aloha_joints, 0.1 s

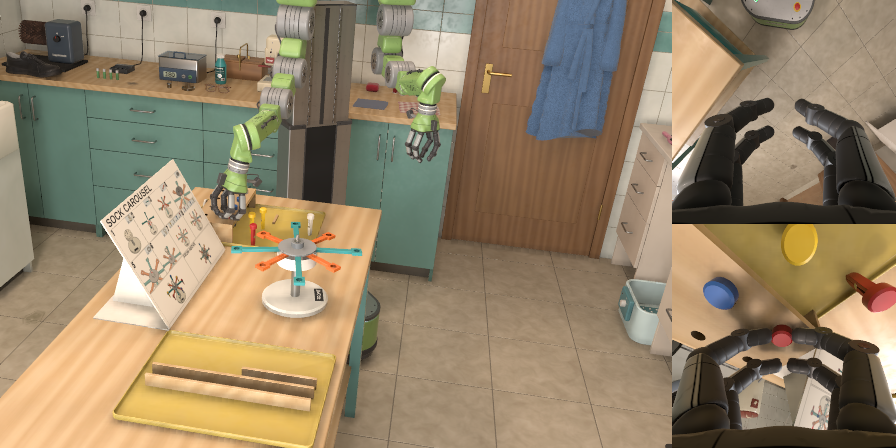R joints 39 19 37 37 18 -98 -18, 486 -600 934, 1 -28 -96, 99 15 -3, 17, tips 19 -18 131, 18 15 131, -18 10 129, -18 -10 129. L joints -15 -17 92 32 51 -136 -18, 490 86 1052, -1 0 -100, -10 100 0, 22, tips 18 19 147, 18 -19 147, -18 -19 146, -18 19 146. Torso joints 835. Base. Camera 2251 -1226 1809, -79 45 -43, 47 88 7
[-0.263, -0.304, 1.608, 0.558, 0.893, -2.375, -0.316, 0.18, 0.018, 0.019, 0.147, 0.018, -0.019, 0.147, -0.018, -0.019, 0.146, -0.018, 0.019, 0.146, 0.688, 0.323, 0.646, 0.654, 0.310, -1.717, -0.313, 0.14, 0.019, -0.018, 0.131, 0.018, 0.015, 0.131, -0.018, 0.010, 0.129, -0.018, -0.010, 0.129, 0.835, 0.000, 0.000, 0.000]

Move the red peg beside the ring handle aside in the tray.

[-0.264, -0.304, 1.607, 0.557, 0.893, -2.375, -0.316, 0.18, 0.018, 0.019, 0.147, 0.018, -0.019, 0.147, -0.018, -0.019, 0.146, -0.018, 0.019, 0.146, 0.688, 0.323, 0.645, 0.653, 0.308, -1.715, -0.314, 0.15, 0.019, -0.019, 0.131, 0.018, 0.016, 0.131, -0.018, 0.012, 0.129, -0.018, -0.012, 0.129, 0.835, 0.000, 0.000, 0.000]
